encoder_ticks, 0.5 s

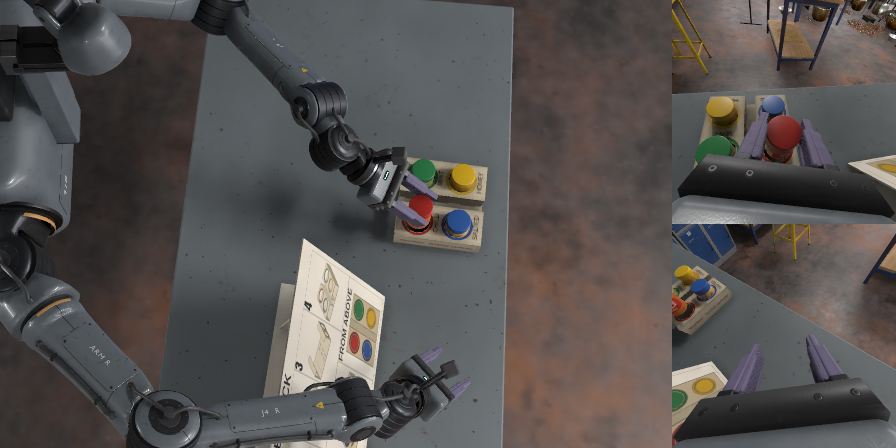R joints 100 52 -120 71 -24 22 -94, 710 -359 115, 56 44 -71, 62 -79 0, 60. L joints 59 16 -66 82 -26 -46 -104, 690 -58 106, 76 -35 -54, -42 -91 0, 43. Torso joints 355. Base. Camera 460 -774 1965, 4 35 -94, 100 -4 2
3185,2643,679,2858,1773,2299,977,60,2714,2226,1296,2979,1756,1520,868,43,355,0,0,2048

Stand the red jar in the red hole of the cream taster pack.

3185,2642,679,2857,1774,2299,977,60,2707,2229,1273,2966,1792,1536,855,33,355,0,0,2048
